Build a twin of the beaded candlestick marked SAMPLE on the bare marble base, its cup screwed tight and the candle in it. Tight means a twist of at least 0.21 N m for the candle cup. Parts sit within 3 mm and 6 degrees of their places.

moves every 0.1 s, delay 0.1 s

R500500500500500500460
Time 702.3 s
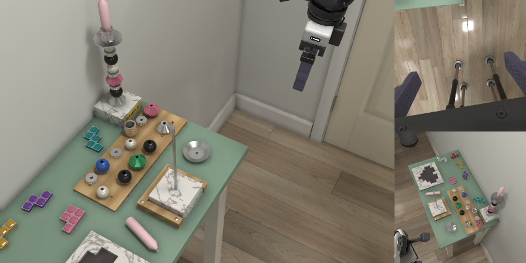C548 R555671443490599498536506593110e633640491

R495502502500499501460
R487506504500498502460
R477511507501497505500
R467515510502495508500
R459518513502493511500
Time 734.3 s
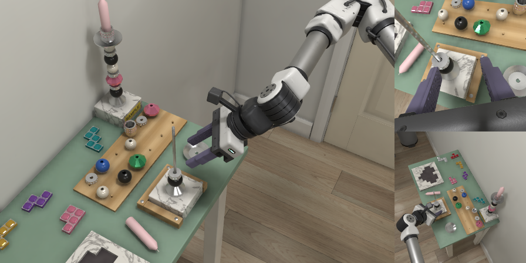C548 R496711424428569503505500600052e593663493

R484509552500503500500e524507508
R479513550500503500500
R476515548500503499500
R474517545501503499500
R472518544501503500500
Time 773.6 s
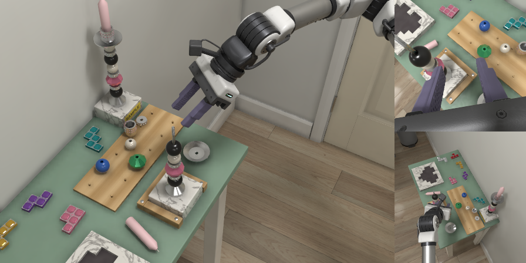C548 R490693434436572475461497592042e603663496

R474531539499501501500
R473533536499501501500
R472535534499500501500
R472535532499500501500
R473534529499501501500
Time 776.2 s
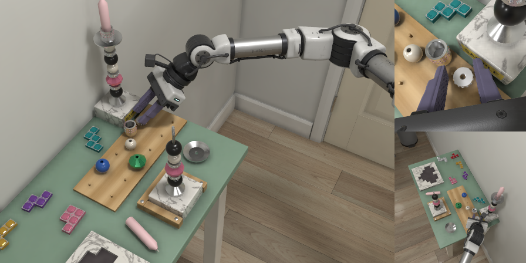C548 R463737471433569472462500592034e592695493

R500506500
hold
hold
hold
R500500500501500500486
hold
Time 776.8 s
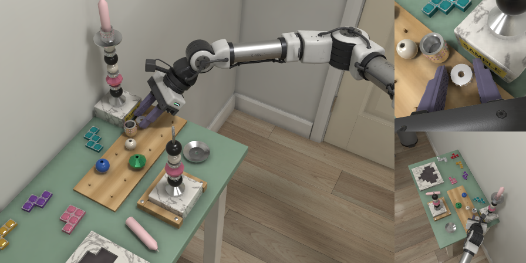C548 R463740471433569472462500592034e592697492

hold
hold
hold
hold
hold
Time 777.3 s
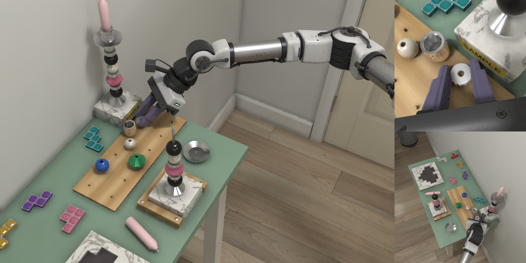C548 R463740471433569473462499592025e592696492

R500500500499500500493
R500495500499500500504
R500486500500500500500
R501474498
R503465493500502500500
R505460485500504500500
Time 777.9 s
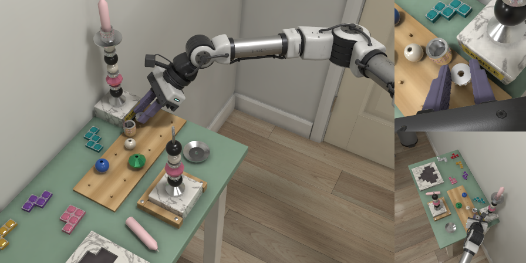C548 R463734471433569473462500592025e592693493

R508458475500505500500
R510458467500505500500
R511460463500506500500
R511463462500507499500
R511464461500507499500
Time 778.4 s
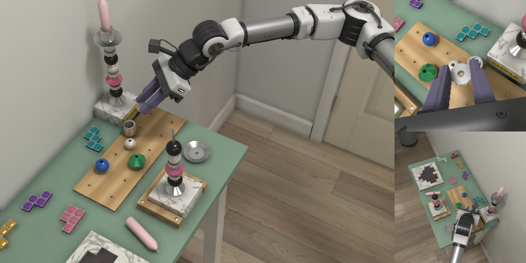C548 R467713457431569479471499596025e594677495

R512464460500507500500
R513464460500507500500
R513465459499507500500
R514466459499507500500
R514468460500506500500
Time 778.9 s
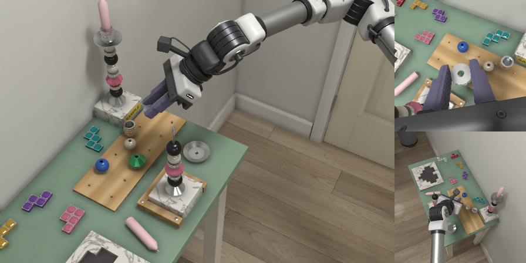C548 R474694436429569488484500599025e591660492

R514471462500506500500
R512476466500505500500
R511480472500503500500e489486489
R509485478500502500500e487500493
R507489484e487506495
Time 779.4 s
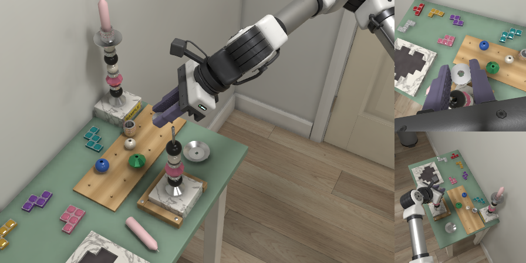C548 R480679418428569495493500600025e585648485

R504494490e492504497
R501497496
hold
R500500500
hold
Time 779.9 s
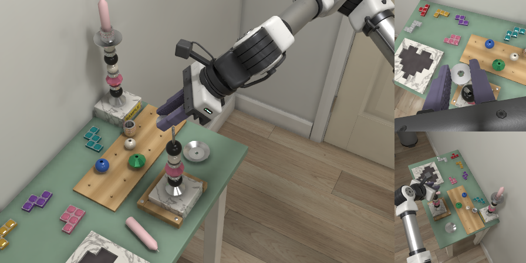C548 R482676413428569496494500600025e582649484

R504501500
R510502501
R512502501
R509503501
R504504500
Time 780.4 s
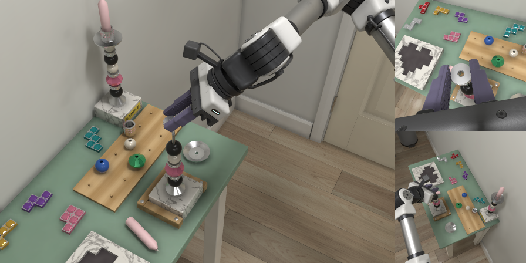C548 R486677413428569496494500600025e584649485

R502506500
R501506500
R500506500
R499505500
R500503500
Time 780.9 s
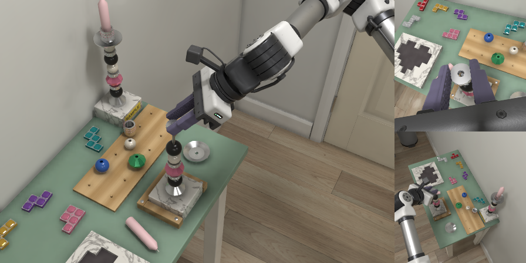C548 R487680413428569496494500600025e584650486

R500501500
hold
hold
R500509500
R500517500
R500521500
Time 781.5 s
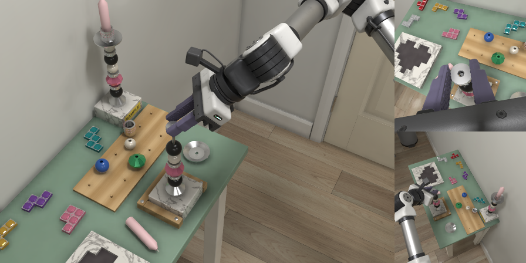C548 R487681413428569496494500600025e584651486

R500521500
R500517500
R501513499
R501507500
hold
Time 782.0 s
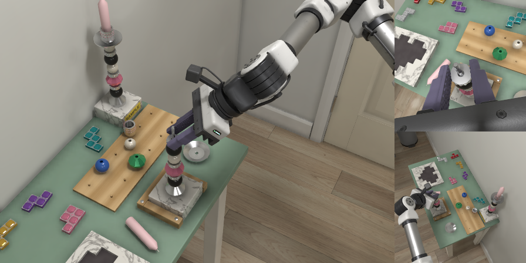C548 R487691413428569496494500600025e584656487

hold
R500500500500500500500
hold
hold
hold
R500500500500500500510
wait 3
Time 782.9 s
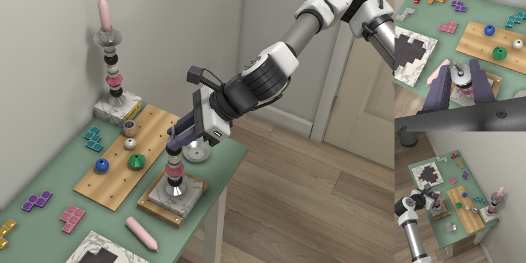C548 R487691413428569496494500600032e584656487

hold
R504495500500500499500
R510489501
R514484504
R515483508500501500500
